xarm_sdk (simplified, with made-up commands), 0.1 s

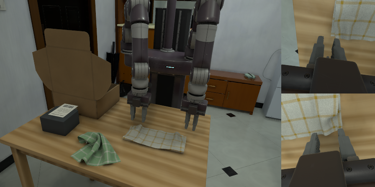R 413 -1 62, -1 -1 -100, 6 -100 1, 40. L 396 228 69, 1 0 -100, -4 -100 0, 20. Base. Camera 1106 253 510, -86 -31 -41, -35 94 4
right.set_servo_cartesian([412.5, -1.1, 62.0, 179.6, 0.4, 3.5])
right.set_gripper_position(365)
left.set_servo_cartesian([395.9, 228.2, 68.7, 179.7, -0.7, -2.4])
left.set_gripper_position(181)
base.move(0.0, 0.0, 0.0)

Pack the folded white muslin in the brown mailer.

right.set_servo_cartesian([416.4, 33.9, 89.2, 179.6, 0.4, 2.0])
right.set_gripper_position(546)
left.set_servo_cartesian([389.6, 258.5, 102.7, 179.8, -0.2, -1.4])
left.set_gripper_position(272)
base.move(-0.1, -0.1, 0.0)
